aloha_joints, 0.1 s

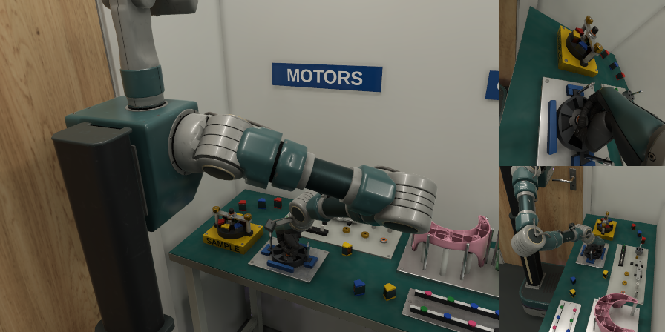R joints 43 67 -86 120 40 -34 15, 369 -151 10, 0 -8 -100, 60 80 -6, 0, tips 18 40 105, 20 49 105, 7 44 64, -10 42 57, -22 42 52. Torso joints 769. Base. Camera -541 -541 737, 80 44 -41, 45 -89 -7
[0.744, 1.161, -1.506, 2.090, 0.696, -0.594, 0.261, 0.00, 0.018, 0.040, 0.105, 0.020, 0.049, 0.105, 0.007, 0.044, 0.064, -0.010, 0.042, 0.057, -0.022, 0.042, 0.052, 0.769, 0.000, 0.000, 0.000]

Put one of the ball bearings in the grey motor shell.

[0.750, 1.169, -1.503, 2.105, 0.703, -0.617, 0.261, 0.00, 0.021, 0.059, 0.094, 0.023, 0.034, 0.095, 0.007, 0.045, 0.063, -0.011, 0.043, 0.056, -0.022, 0.042, 0.052, 0.769, 0.000, 0.000, 0.000]
